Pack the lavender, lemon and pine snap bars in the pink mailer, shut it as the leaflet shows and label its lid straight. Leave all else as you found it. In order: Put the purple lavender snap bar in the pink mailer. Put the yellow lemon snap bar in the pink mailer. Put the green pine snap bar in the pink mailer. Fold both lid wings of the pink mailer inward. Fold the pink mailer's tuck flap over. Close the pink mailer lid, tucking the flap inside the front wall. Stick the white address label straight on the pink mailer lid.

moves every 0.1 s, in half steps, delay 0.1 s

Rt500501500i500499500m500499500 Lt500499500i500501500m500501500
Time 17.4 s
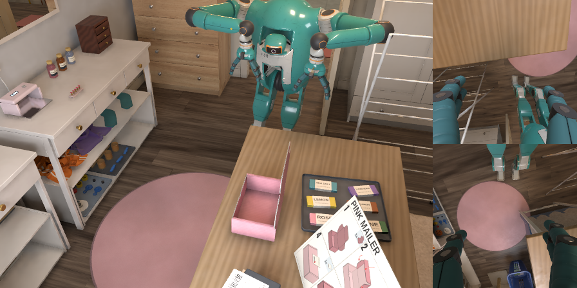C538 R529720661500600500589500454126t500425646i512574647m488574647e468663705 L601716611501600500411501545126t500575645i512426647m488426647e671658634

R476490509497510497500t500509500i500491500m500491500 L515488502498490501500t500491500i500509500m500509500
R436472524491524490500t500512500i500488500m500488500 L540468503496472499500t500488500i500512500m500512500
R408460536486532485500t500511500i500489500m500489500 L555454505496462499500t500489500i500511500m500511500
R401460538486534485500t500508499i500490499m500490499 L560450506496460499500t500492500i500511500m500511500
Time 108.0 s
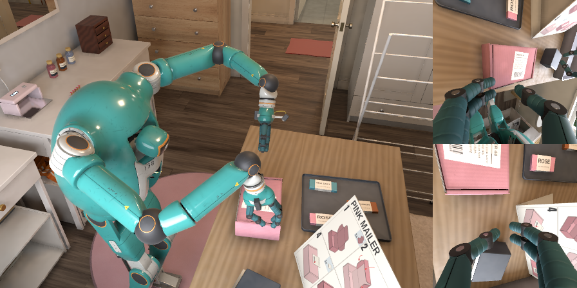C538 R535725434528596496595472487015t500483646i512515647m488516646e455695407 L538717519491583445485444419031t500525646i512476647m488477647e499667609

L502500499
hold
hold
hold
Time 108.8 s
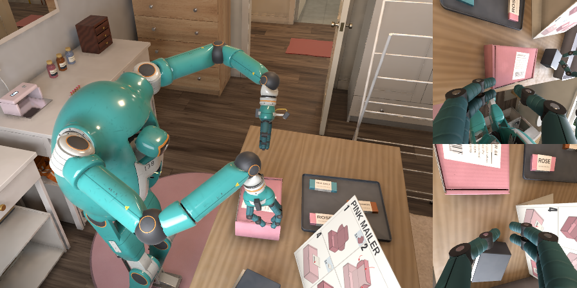C538 R535725434528596496595472487015t500483646i512515647m488516646e456695407 L539717519491583445485444418030t500524646i512477647m488477647e498666610

hold
hold
hold
hold
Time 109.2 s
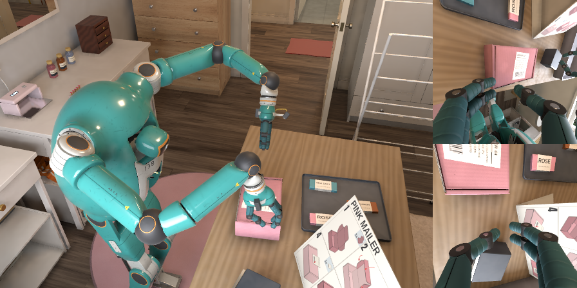C538 R535725434528596496595472487015t500483646i512515647m488516646e456695407 L539717519491583445485444418030t500524646i512477647m488477647e498666610

done
